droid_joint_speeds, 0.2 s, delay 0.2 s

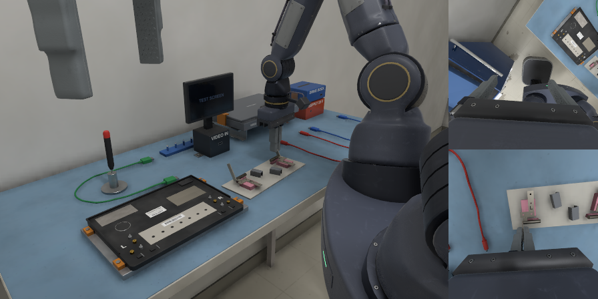R joints 21 22 -23 123 -16 24 3, 291 -412 41, 0 0 -100, 52 86 0, 2. L joints -8 0 5 89 -20 95 12, 366 254 391, 0 0 -100, 0 -100 0, 110. Torso joints 570. Base. Camera 230 501 435, 20 -89 -40, -98 -21 -2

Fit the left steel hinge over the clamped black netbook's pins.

[-0.08, -0.15, -0.03, 0.01, -0.03, 0.15, 0.03, 1.00, 0.00, -0.01, 0.00, 0.01, 0.00, 0.00, 0.00, 0.00, 0.000, 0.000, 0.000, 0.00]
